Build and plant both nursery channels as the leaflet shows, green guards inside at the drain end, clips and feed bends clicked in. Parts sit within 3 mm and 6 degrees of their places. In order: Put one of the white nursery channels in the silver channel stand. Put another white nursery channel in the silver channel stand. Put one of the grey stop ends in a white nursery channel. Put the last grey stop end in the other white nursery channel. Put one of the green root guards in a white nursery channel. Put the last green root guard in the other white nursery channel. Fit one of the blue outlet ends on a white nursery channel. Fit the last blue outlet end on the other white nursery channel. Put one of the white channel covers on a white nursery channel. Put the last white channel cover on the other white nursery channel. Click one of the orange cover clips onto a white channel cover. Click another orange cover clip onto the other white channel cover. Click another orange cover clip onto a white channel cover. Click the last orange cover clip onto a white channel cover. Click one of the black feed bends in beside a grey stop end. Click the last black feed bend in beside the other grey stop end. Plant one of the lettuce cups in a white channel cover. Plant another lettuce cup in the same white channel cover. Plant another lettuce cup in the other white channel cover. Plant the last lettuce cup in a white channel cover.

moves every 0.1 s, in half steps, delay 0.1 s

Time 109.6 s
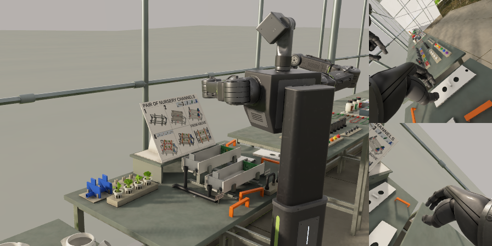C514 R624582798489599509425486565019t512523605i520556605m505556605r492534555l482533549e700557729 L616612756507600502436506424020t512477604i520445605m505445605r492466555l482467550e531571701

hold
B499503506
B496511521
B493520539
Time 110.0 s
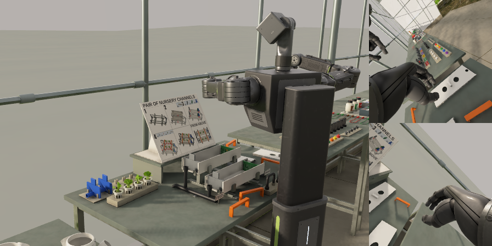C514 R624583798489599509425486564019t512523605i520556605m505556605r492534555l482533549e699557730 L616612756507600502436506423020t512477604i520445605m505445605r492466555l482467550e531571701

B490526551
B490526551
B492521540
B497511521
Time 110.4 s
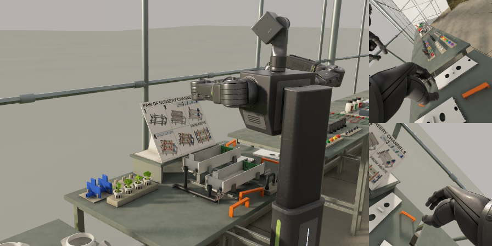C514 R591582789488599507416486553019t512523605i520556605m505556605r492534555l482533549e676557733 L589612746507600504448507415020t512477604i520445605m505445605r492466555l482467550e514571679

hold
hold
hold
hold
